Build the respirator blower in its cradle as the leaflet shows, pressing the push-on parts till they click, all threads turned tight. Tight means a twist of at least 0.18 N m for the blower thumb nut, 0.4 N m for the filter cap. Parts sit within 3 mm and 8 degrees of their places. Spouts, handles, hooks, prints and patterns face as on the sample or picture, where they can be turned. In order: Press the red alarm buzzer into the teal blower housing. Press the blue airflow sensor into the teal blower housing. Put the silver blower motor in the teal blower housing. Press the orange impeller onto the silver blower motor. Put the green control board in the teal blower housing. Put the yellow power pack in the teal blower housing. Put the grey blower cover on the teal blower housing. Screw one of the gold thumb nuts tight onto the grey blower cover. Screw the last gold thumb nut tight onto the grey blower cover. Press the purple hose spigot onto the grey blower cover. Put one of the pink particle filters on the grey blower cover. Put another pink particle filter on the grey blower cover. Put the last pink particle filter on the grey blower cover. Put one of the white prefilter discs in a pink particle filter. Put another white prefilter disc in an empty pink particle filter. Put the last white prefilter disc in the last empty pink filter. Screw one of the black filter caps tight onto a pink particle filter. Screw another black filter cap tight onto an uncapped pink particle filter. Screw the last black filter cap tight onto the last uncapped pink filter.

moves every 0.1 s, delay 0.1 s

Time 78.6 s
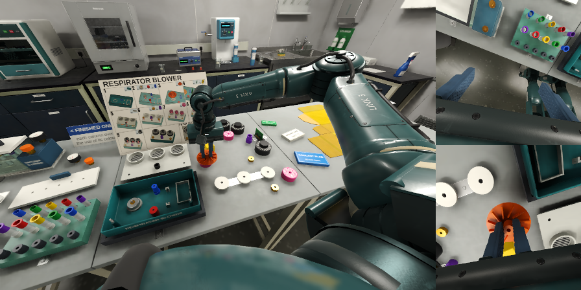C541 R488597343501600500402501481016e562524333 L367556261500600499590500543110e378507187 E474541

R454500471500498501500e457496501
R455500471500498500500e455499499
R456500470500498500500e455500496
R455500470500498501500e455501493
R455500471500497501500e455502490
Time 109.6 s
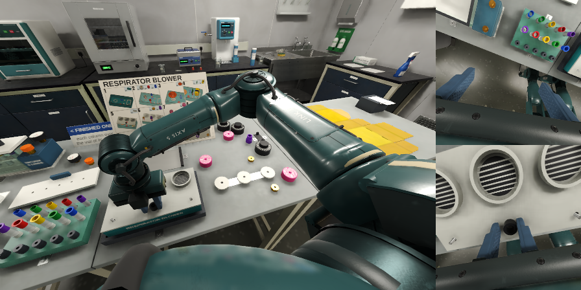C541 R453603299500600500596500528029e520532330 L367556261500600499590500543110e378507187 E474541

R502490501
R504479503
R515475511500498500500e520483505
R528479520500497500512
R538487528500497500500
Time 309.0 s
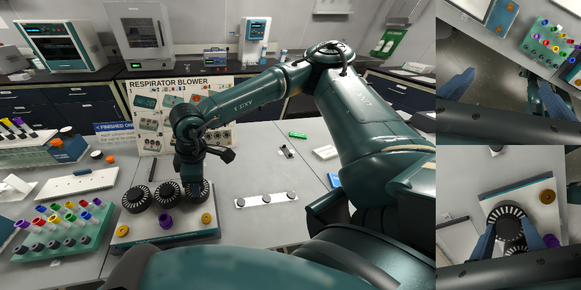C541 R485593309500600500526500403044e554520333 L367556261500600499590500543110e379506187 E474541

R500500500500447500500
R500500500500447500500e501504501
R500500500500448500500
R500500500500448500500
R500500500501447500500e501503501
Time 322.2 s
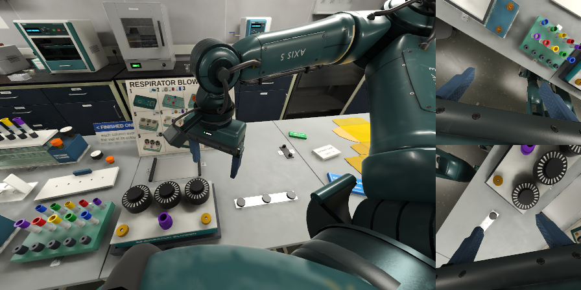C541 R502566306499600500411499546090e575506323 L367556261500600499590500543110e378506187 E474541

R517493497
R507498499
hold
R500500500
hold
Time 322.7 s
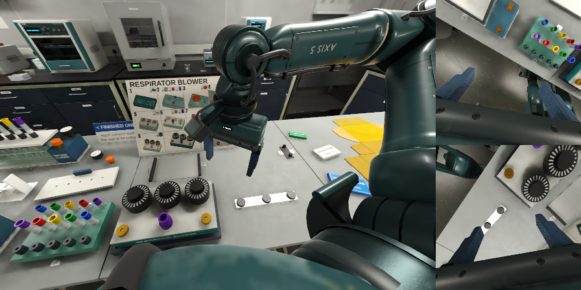C541 R506564305500600500411500546090e580507321 L367556261500600499590500543110e379506187 E474541

hold
hold
hold
hold
hold
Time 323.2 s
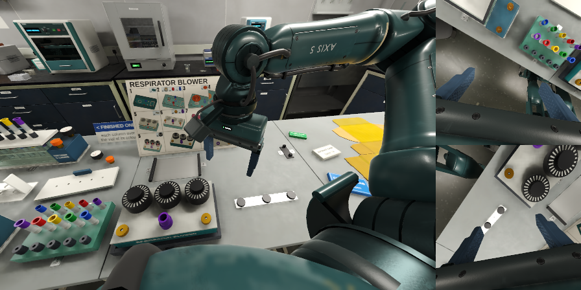C541 R506564305500600500411500546090e580506321 L367556261500600499590500543110e379506187 E474541

done
